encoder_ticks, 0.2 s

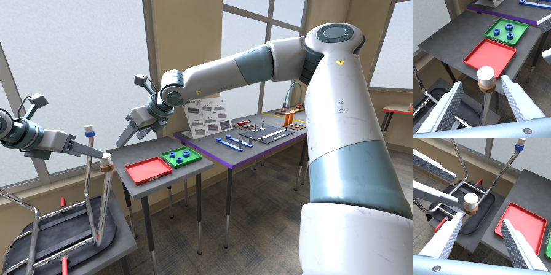R joints -24 136 32 114 -85 33 45, 678 -271 266, 72 23 -66, 31 -95 0, 70. L joints 83 5 -49 80 -115 76 8, 751 -158 228, 43 -65 -63, -83 -55 0, 70. Torso joints 453. Base. Camera 121 -67 478, 66 -66 -36, -71 -71 0
1780,3591,2414,3346,1081,2419,2554,70,2991,2101,1488,2953,737,2918,2139,70,453,0,0,2048

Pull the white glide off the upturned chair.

1780,3591,2414,3346,1081,2419,2554,70,2983,2062,1469,2900,714,2882,2123,70,453,0,0,2048
